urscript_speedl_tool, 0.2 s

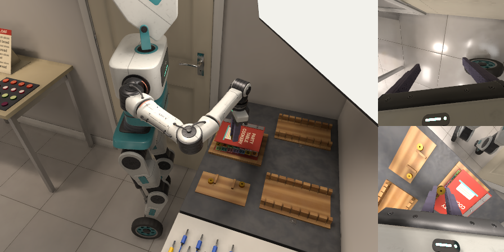R 187 876 908, -1 100 0, -18 0 98, 25. L -415 1467 1481, -34 94 3, 94 34 -5, 128. Base. Camera 1860, -1 67 75, 100 2 0

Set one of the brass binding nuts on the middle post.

speedl(in_tool([-0.129, 0.186, -0.020, 0.02, -0.02, -0.57]), a=5) # right
rq_move(255) # right
speedl(in_tool([0.000, 0.000, 0.000, 0.00, 0.00, 0.00]), a=5) # left
rq_move(0) # left
set_base([0.000, 0.000, 0.00])
